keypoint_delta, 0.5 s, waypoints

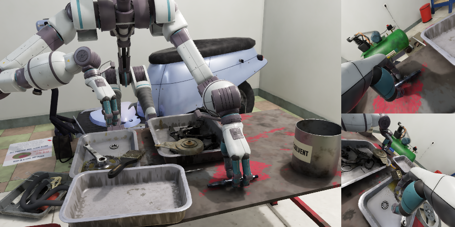R -260 398 1035, 0 100 1, 50 1 -87, 44, tips 22 26 153, 30 90 155, 5 90 155. L 175 512 768, 0 100 0, -24 0 97, 32, tips 22 -32 153, 30 -84 155, 6 -84 154. Camera 1096, -2 35 94, 100 5 0

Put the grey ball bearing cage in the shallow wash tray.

Rt500500500i500500500 L500451500499500505502500496t500500500i500500500m500499500
